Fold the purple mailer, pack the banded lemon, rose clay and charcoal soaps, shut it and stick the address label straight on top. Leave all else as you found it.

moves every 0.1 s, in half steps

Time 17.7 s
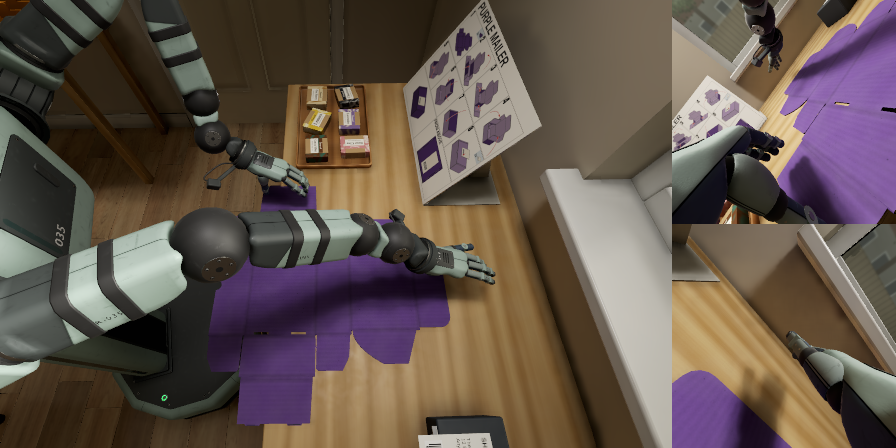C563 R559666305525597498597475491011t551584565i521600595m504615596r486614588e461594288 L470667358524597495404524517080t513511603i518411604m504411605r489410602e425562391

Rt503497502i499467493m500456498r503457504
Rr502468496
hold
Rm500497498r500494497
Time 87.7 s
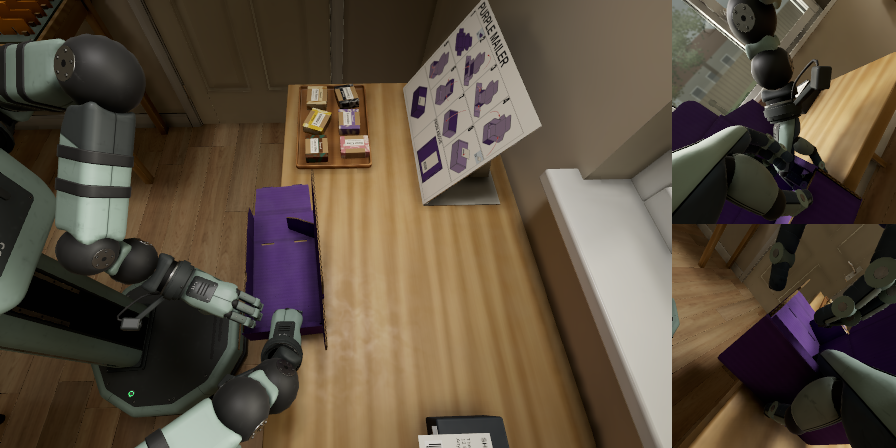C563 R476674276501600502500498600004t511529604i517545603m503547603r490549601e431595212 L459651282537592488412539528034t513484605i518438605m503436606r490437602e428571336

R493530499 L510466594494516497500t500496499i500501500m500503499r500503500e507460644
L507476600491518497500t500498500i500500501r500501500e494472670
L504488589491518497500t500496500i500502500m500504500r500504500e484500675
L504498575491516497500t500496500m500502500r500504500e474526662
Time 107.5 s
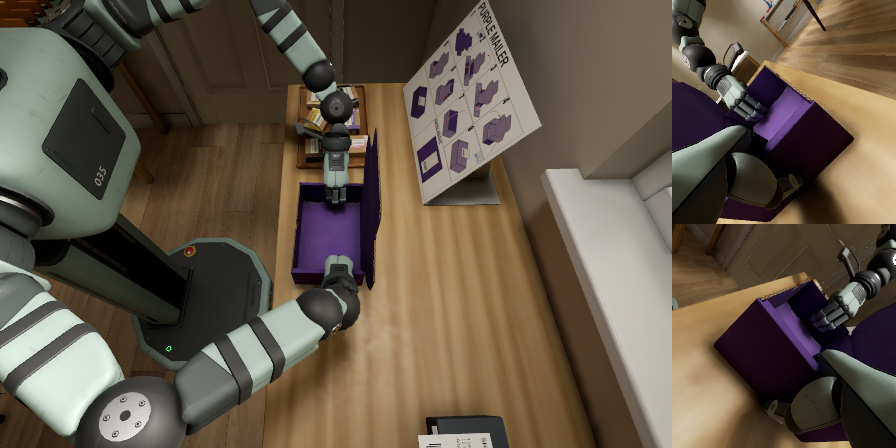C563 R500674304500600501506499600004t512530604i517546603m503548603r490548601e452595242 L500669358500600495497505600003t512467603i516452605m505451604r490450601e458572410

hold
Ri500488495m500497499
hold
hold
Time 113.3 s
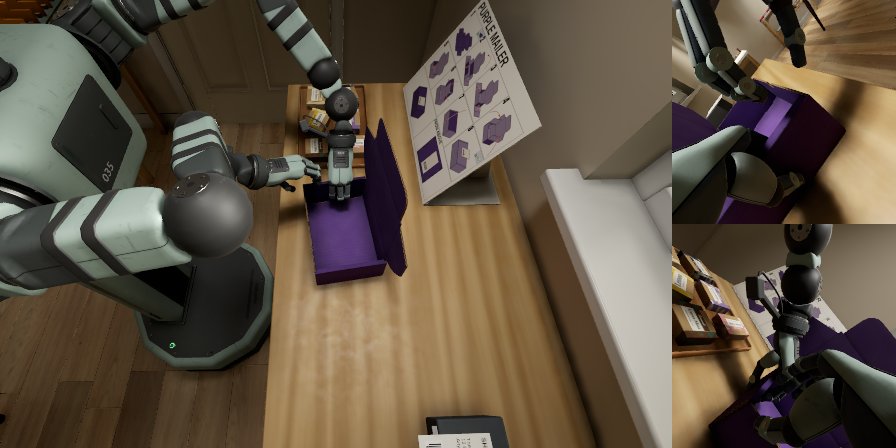C563 R483651353532594510588466532040t513513604i518566605m503565605r489566602e465580291 L501669359500600495497505600003t515467604i519451605m503452603r490453600e460572411

R487510532504522496500e456436637
hold
R497500497
Lt498470483i497520490m501508496
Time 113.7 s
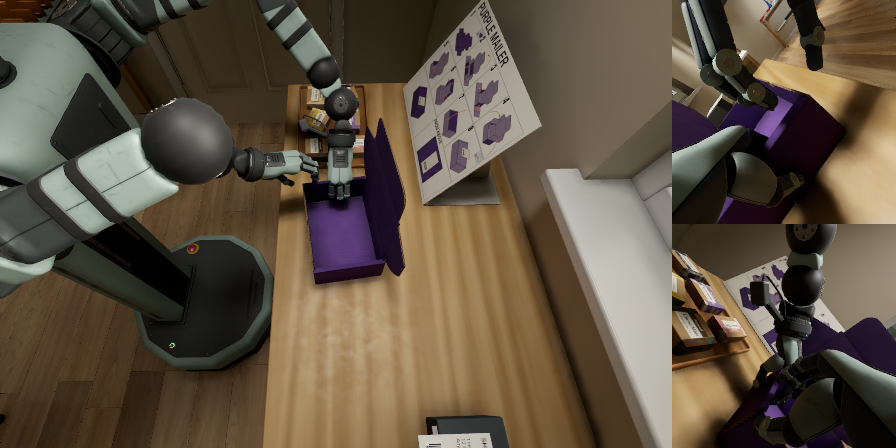C563 R482652356534593510590464525040t513513604i518566605m503565605r489566602e459571308 L501669359500600495497505600003t515467604i519451605m503452603r490453600e460572411

hold
hold
R493498502
R490496499
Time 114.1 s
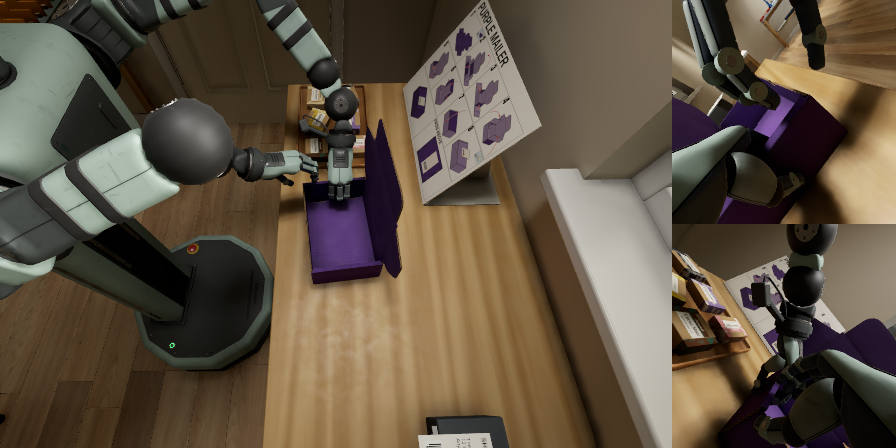C563 R481652356534594510590465525040t513513604i518565605m503565605r489566602e459571309 L501669359500600495497505600003t514467604i520451605m504452603r490453600e460572411

hold
hold
R497498497
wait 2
Lt497473485i497517492r500502499
Lt495480490i497513494m500505497r500501499
Lt495486494i498509497m500503499
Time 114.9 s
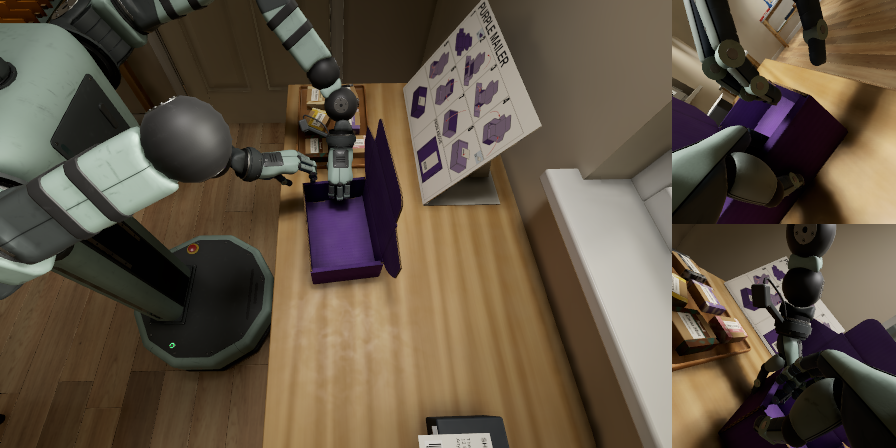C563 R481651356534594510590465526040t513513604i518566605m503565605r489566602e459571309 L501669359500600495497505600003t514467604i519451605m504452603r490452600e460572411

Lt496489495i498507497m500502499r500499500
Lt497491497i500506498r500498501
Lt497493497i500505498m500501499r500498501
Lt497494498r500497502
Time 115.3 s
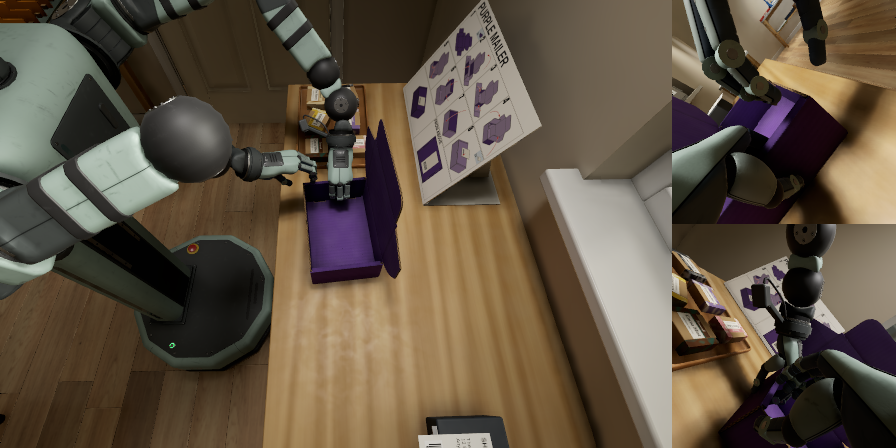C563 R481651356534594510590465525040t513513604i518566605m503565605r489566602e459571309 L501669359500600495497505600005t513468604i518450605m503451603r490450601e460572411

Lt497495498m500501500
L497498497m500501500
L498498496t498496499i499504499
Lm501500500
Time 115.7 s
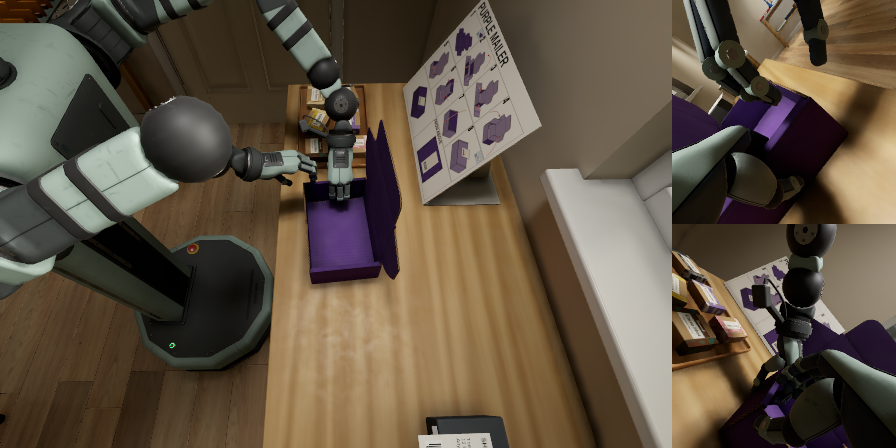C563 R481651356534594510590465525040t513513604i518566605m503565605r489566602e459571309 L501669359500600495497505600006t513469604i518450605m503451604r490448602e460572411

hold
hold
R504510493500486500500e506492470 L497500497m500501500
R510518490501476499500
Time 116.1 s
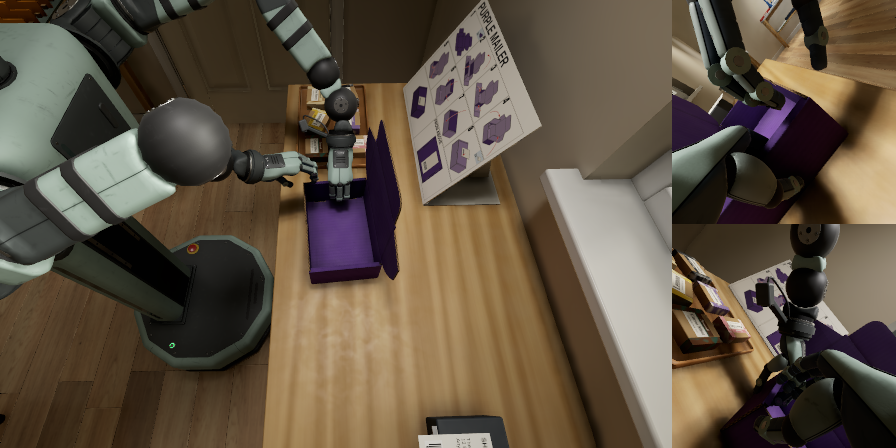C563 R482653355534593511588465531040t513513604i518566605m503565605r489566602e459570307 L501669359500600495497505600006t513469604i518450605m504450604r490448602e460572411

R508520488501480499500
R503522491501490499500
R497514497
hold
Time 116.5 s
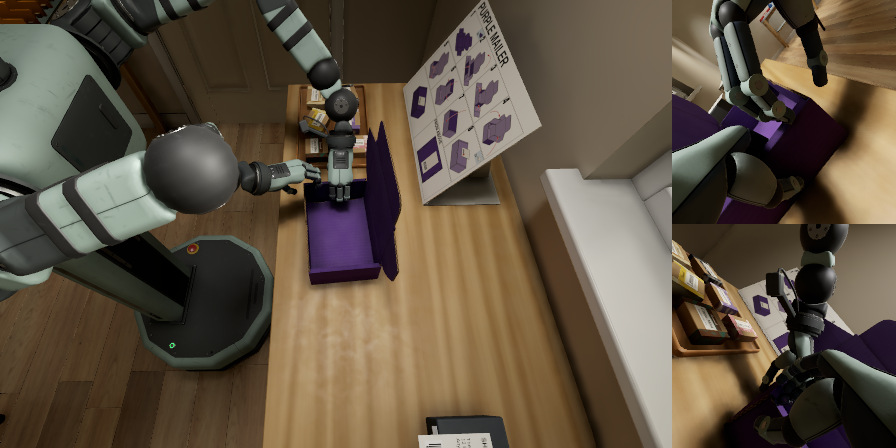C563 R483657354533593514586464537040t513513604i518566605m503565605r489566602e462572300 L501669359500600495497505600006t512469604i518450605m504450604r490448602e460572411

hold
hold
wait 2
R499500499
R500500497
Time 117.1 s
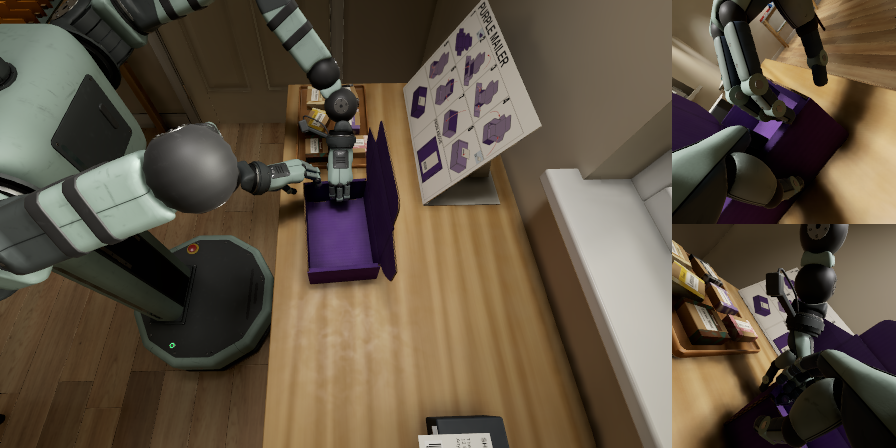C563 R483657354533593514586464537040t513513604i518566605m503565605r489566602e462572300 L501669359500600495497505600006t512469604i518450605m504450604r490448602e460572411

hold
hold
hold
R496500499
R496506499
